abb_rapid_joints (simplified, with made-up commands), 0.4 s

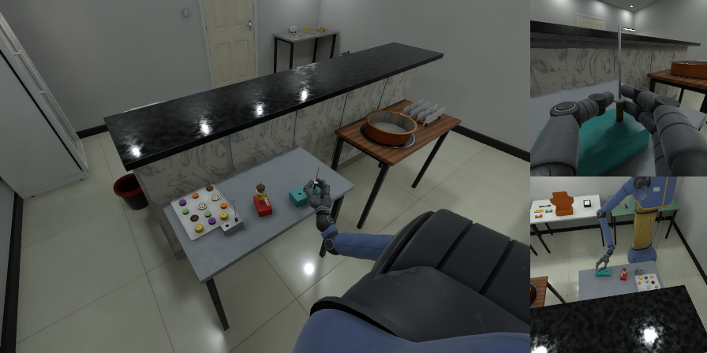R joints -8 53 -32 81 58 -22 152, 655 -818 97, 78 -63 -4, -63 -77 -9, 11, tips 0 -19 176, 15 11 178, -15 18 177. Torso joints 934. Base. Head -38 42. Camera 118 -62 956, 58 -46 -67, -62 -78 0
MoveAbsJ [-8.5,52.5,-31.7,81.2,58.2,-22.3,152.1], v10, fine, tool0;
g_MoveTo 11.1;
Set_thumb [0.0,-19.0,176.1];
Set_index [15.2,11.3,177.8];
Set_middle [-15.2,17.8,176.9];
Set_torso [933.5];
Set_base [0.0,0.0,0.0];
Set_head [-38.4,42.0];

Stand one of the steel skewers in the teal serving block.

MoveAbsJ [-8.2,51.8,-31.8,80.0,57.9,-21.5,152.4], v30, fine, tool0;
g_MoveTo 0.0;
Set_thumb [0.0,-9.6,172.7];
Set_index [15.2,4.1,174.9];
Set_middle [-15.2,10.3,174.2];
